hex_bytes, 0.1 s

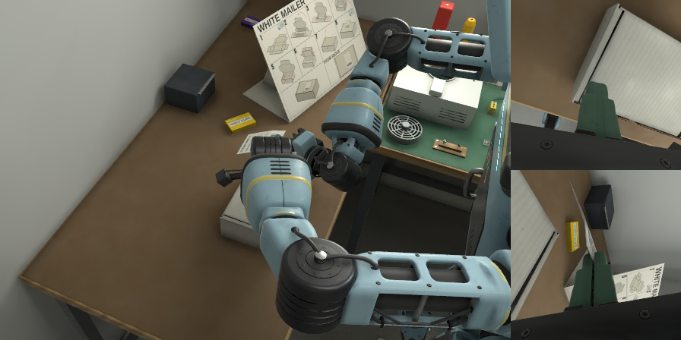R 66 859 823, -60 31 74, -32 -94 14, 0. L 19 866 619, -7 99 11, 18 -10 98, 0. Base. Camera 1015, 1 76 65, 100 -1 0

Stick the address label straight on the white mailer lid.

8977AA6EB7C77F5815FFF8A98AD80D84C7A88B6FF5800800800
